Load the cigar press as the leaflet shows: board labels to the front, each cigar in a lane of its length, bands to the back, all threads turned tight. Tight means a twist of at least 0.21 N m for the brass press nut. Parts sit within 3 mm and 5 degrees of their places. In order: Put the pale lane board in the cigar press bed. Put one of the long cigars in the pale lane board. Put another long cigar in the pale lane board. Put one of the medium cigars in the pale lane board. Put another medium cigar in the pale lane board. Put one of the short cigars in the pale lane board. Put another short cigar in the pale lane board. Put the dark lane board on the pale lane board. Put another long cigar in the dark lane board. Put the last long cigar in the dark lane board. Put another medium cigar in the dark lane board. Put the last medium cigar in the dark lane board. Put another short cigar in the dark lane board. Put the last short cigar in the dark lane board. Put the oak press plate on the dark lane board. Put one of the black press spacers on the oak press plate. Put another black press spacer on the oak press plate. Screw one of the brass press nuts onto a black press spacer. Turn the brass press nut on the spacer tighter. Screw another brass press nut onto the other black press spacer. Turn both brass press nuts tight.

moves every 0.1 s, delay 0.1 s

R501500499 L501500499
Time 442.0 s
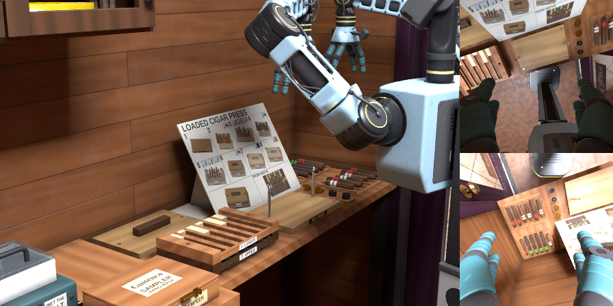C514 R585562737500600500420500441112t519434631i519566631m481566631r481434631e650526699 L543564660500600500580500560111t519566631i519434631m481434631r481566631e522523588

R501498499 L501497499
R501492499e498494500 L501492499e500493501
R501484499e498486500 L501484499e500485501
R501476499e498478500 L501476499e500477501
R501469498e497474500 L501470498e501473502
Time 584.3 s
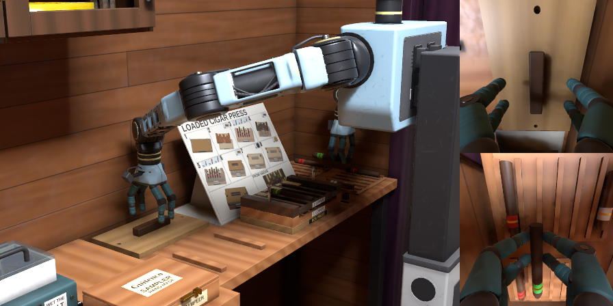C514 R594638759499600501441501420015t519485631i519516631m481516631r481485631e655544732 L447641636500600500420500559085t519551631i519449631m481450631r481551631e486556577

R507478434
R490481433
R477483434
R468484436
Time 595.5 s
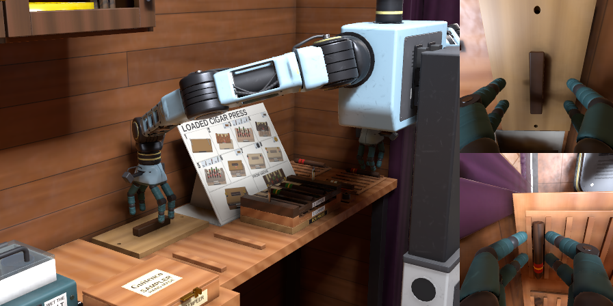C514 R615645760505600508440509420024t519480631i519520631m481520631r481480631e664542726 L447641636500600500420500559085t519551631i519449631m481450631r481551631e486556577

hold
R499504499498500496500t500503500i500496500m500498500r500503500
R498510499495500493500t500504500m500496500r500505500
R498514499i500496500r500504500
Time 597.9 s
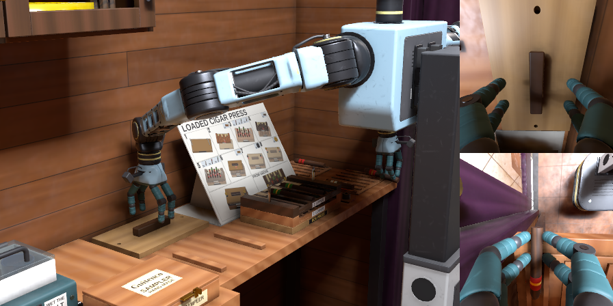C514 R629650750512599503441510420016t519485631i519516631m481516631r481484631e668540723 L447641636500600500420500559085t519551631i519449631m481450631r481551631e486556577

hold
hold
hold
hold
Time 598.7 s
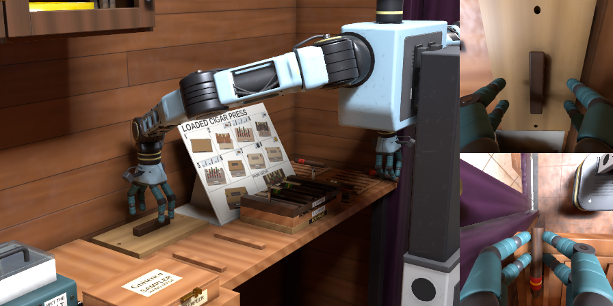C514 R629650750512599503441510420016t519485631i519516631m481516631r481484631e668540723 L447641636500600500420500559085t519551631i519449631m481450631r481551631e486556577

Rm500498500
hold
hold
Rt500495500i500505500m500503500r500497500
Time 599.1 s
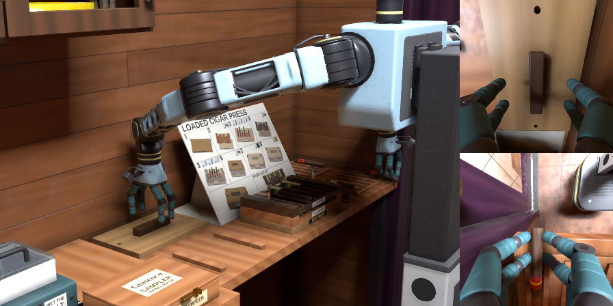C514 R629650750512599503441510420016t519485631i519516631m481516631r481484631e668540723 L447641636500600500420500559085t519551631i519449631m481450631r481551631e486556577

Rt500494500m500504500r500495500
Rm500505500r500495500
Rt500498500m500503500
hold
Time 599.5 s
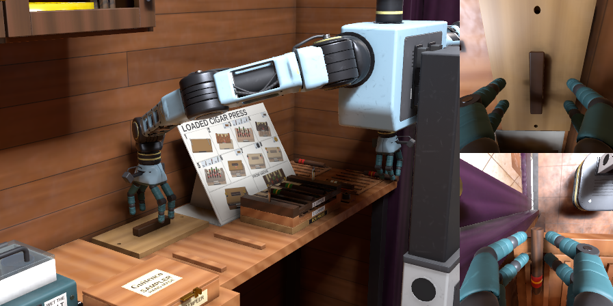C514 R629650750512599503441510420026t519479631i519521631m481521631r481479631e668540723 L447641636500600500420500559085t519551631i519449631m481450631r481551631e486556577

R500501498503501503500
R500503498505501506500
R501503498505501507500
hold
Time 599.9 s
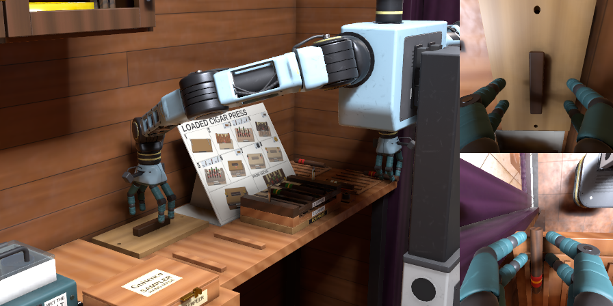C514 R629651750508599507440510421026t519479631i519521631m481521631r481479631e669539722 L447641636500600500420500559085t519551631i519449631m481450631r481551631e486556577

R501500499
hold
hold
hold
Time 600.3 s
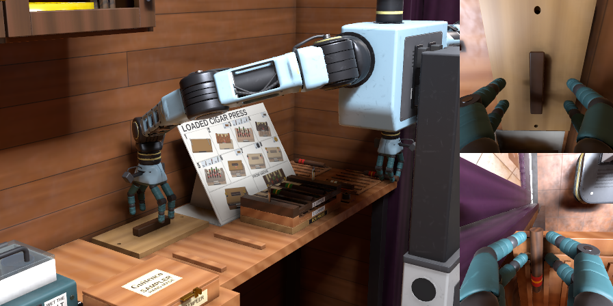C514 R629651750506600508440509421026t519479631i519521631m481521631r481479631e670539721 L447641636500600500420500559085t519551631i519449631m481450631r481551631e486556577

hold
Rt500503500i500496500m500496500r500504500
Rt500505500i500495500m500495500r500505500
Ri500495500m500495500r500505500
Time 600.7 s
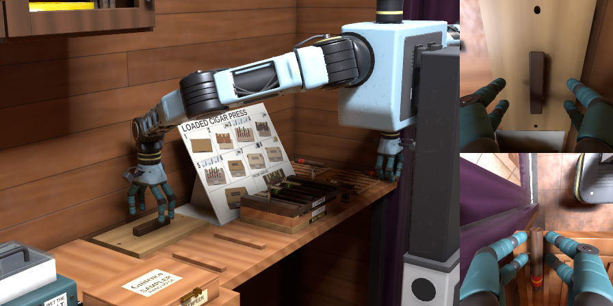C514 R629651750506600508440509421021t519481631i519518631m481518631r481481631e670539721 L447641636500600500420500559085t519551631i519449631m481450631r481551631e486556577

Rt500501500i500498500r500502500
Rt500504499i500493498m500493498r500507498
Rt500505498i500492497m500492497r500508497
Rt500506498i500492497m500491497r500509497
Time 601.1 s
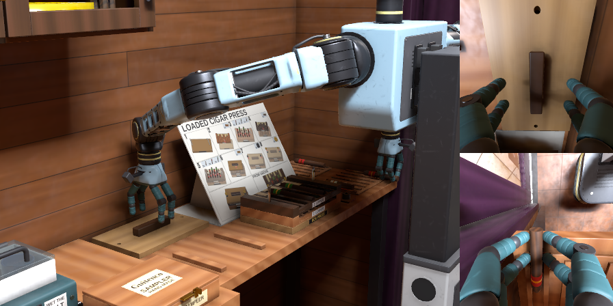C514 R629651750506600508440509421016t519484631i519516631m481515631r481484631e670539721 L447641636500600500420500559085t519551631i519449631m481450631r481551631e486556577

R500490499
R498479497
R488470487e513495486
R475468475499500501500t500504499
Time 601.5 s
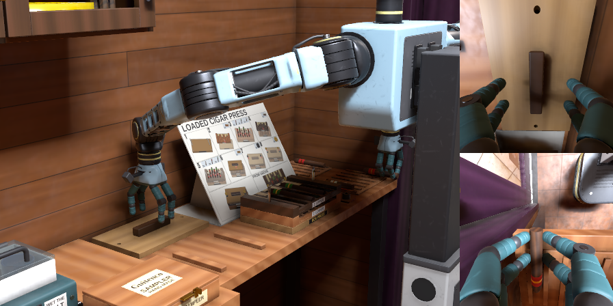C514 R628646749506600508440509421015t519484630i519515631m481515631r481484631e672537718 L447641636500600499420500559085t519551631i519449631m481450631r481551631e486556577

R462471464
R455475459498500501500
R450479458498499501500
R447481461497499502500
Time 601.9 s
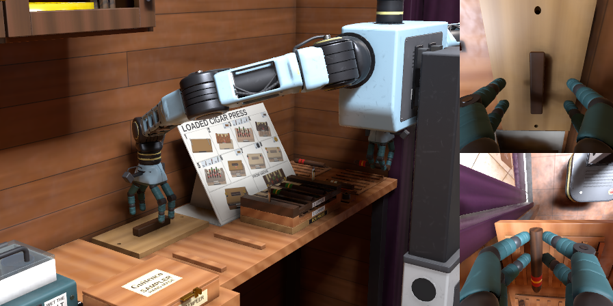C514 R614638737505600506440508421015t519484631i519515631m481515631r481484631e672537719 L447641636500600500420500559085t519551631i519449631m481450631r481551631e486556577

R443482467
R440482472498500502500
R439482474498500502500
R439482473498500502500
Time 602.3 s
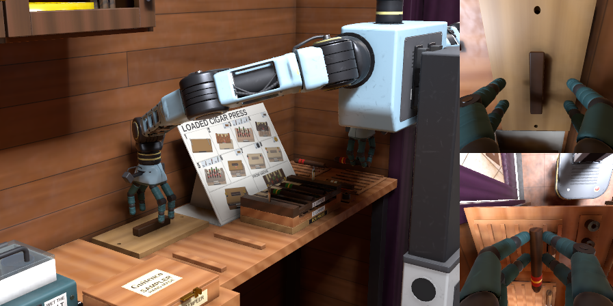C514 R595632726503600504440505420015t519484631i519515631m481515631r481484631e661542728 L447641636500600500420500559085t519551631i519449631m481450631r481551631e486556577

R441482469498500502500
R444481465498500502500e446509526
R448481459498499502500
R452482454498499502500
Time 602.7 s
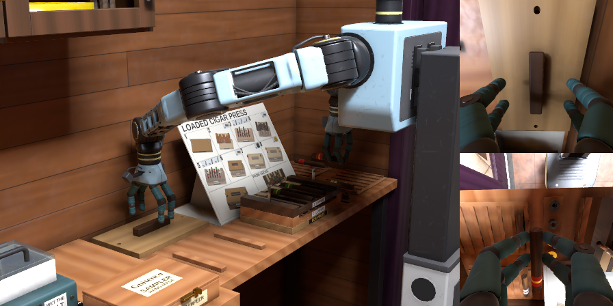C514 R576626715501600502440502420015t519484631i519515631m481515631r481484631e644546736 L447641636500600499420500559085t519551631i519449631m481450631r481551631e486556577

R457487449
R462491444498500501500
R468495439
R475498436e435512498
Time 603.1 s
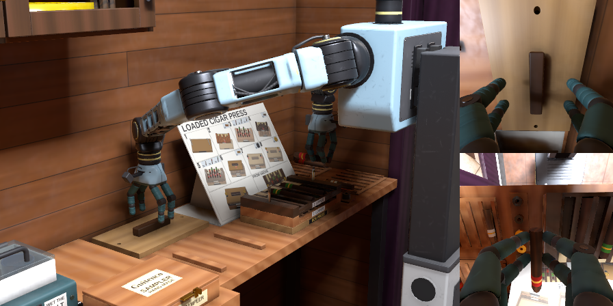C514 R563622698501600501440501420015t519484631i519515631m481515631r481484631e623549740 L446641636500600500420500559085t519551631i519449631m481450631r481551631e486556577

R481502434
R484505433
R480508436498500499500
R472511440
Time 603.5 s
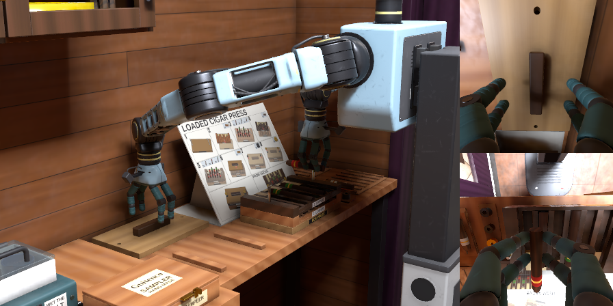C514 R556624676501600500440501420015t519484631i519515631m481515631r481484631e601555735 L446641635500600500420500559085t519551631i519449631m481450631r481551631e486556577

R466514446497500498500
R465517450
R472521462498499499500e462516470
R482524475e477514478
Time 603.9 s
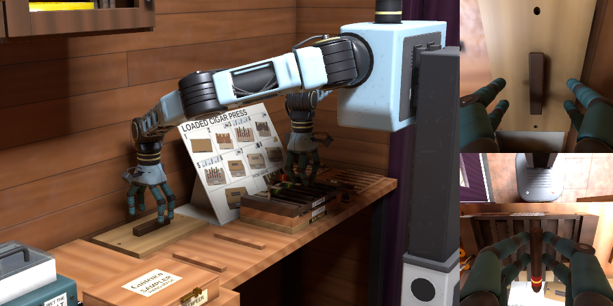C514 R545629659504600498440501420015t519484631i519515631m481515631r481484631e583561724 L446641635500600500420500559085t519551631i519449631m481450631r481551631e486556577

R492520488e489508488
R498512496499500501500
hold
hold
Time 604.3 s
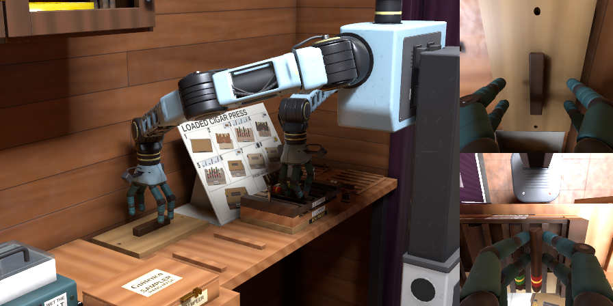C514 R543634656504600498441500419015t519484631i519515631m481515631r481484631e580564721 L446641635500600500420500559085t519551631i519449631m481450631r481551631e486556577

hold
hold
hold
R502500501
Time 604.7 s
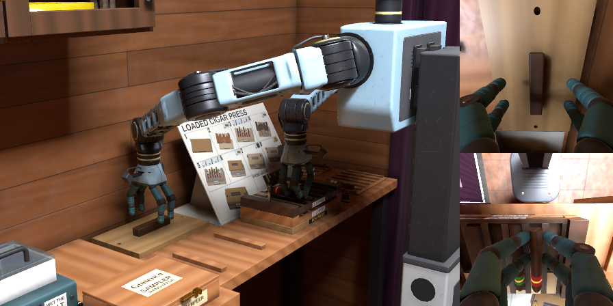C514 R543634656504600497441500419015t519484631i519515631m481515631r481484631e580564721 L446641635500600500420500559085t519551631i519449631m481450631r481551631e486556577

R503500502
hold
hold
hold
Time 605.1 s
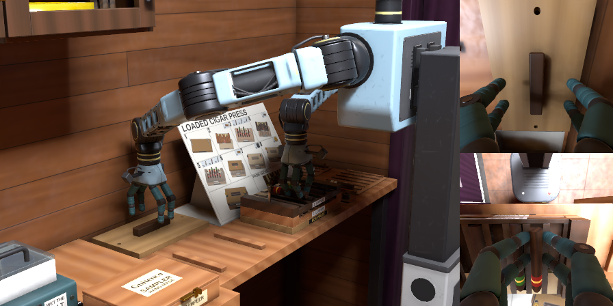C514 R543634656504600497441500419015t519484631i519515631m481515631r481484631e581564721 L446641635500600500420500559085t519551631i519449631m481450631r481551631e486556577

hold
hold
hold
hold
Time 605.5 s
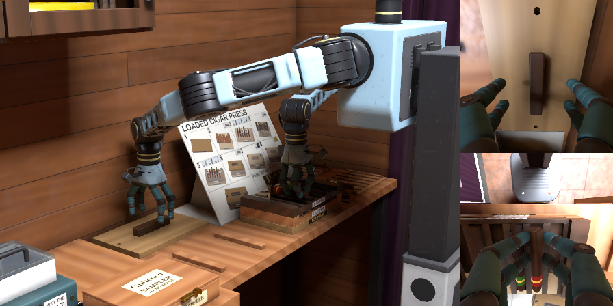C514 R543634656504600497441500419015t519484631i519515631m481515631r481484631e581564721 L446641635500600500420500559085t519551631i519449631m481450631r481551631e486556577

hold
hold
R501503500
R501507500
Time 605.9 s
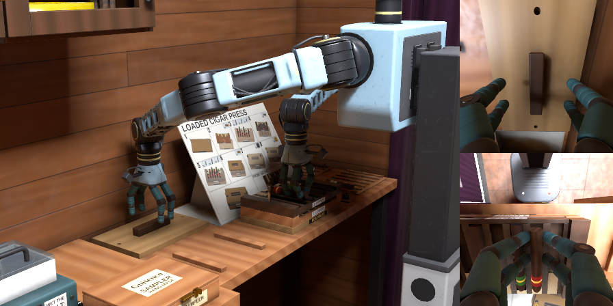C514 R543634656504600497441500419015t519484631i519515631m481515631r481484631e581564721 L446641635500600500420500559085t519551631i519449631m481450631r481551631e486556577

R501510500
R501509500
R501506500
hold
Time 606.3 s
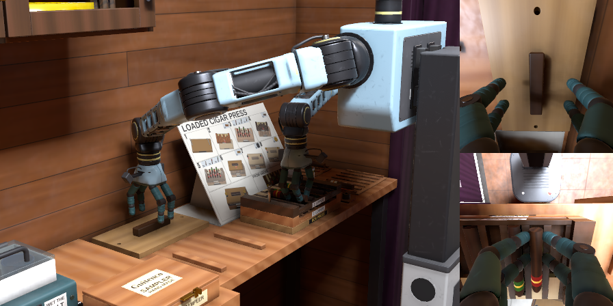C514 R543637656504600497441500419015t519484631i519515631m481515631r481484631e581565720 L446641635500600500420500559085t519551631i519449631m481450631r481551631e486556577

hold
hold
hold
hold
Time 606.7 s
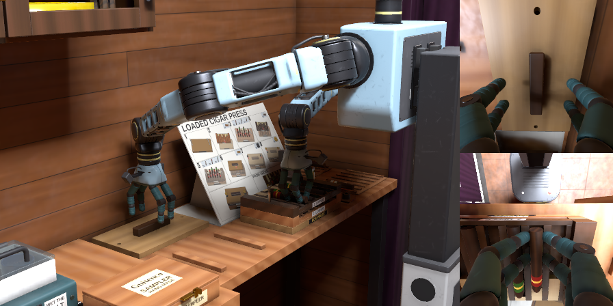C514 R543638656504600497441500419015t519484631i519515631m481515631r481484631e581565720 L446641635500600500420500559085t519551631i519449631m481450631r481551631e486556577

hold
Rt500503499i500496499m500496499r500504499
Rt500501500i500499500m500499500r500501500
Rt500498500i500502500m500502500r500498500
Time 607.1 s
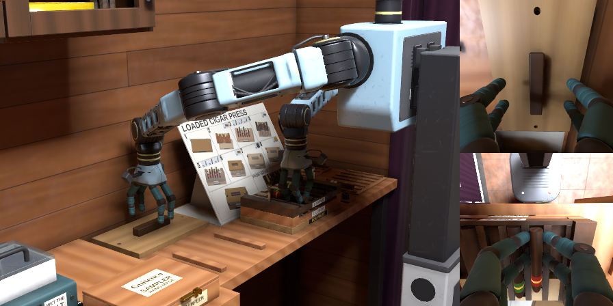C514 R543638656504600497441500419016t519484631i519516631m481516631r481484631e581565720 L446641635500600500420500559085t519551631i519449631m481450631r481551631e486556577

Rt500496500i500503500m500504500r500497500
Rm500503500
Rt500499500
hold
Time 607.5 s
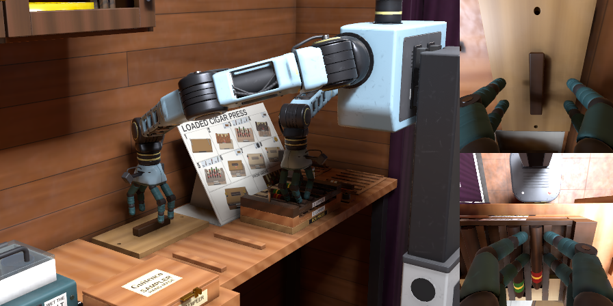C514 R543638656504600497441500419022t519480631i519519631m481518631r481481631e581565720 L446641635500600500420500559085t519551631i519449631m481450631r481551631e486556577

hold
Rm500502500
R502499499
R502495499
R502488500i500501500
R502478502t500499500r500499500
R504468504i500501500
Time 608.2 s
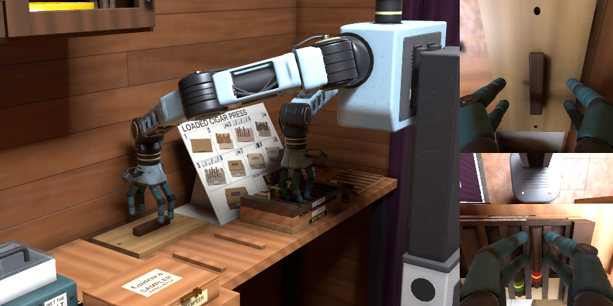C514 R543636656504600497441500419022t519481631i519519631m481520631r481481631e581564721 L446641635500600500420500559085t519551631i519449631m481450631r481551631e486556577

R511465514501500500500i500501500
R525470530
R537479547502500499500
R546489558502500499500
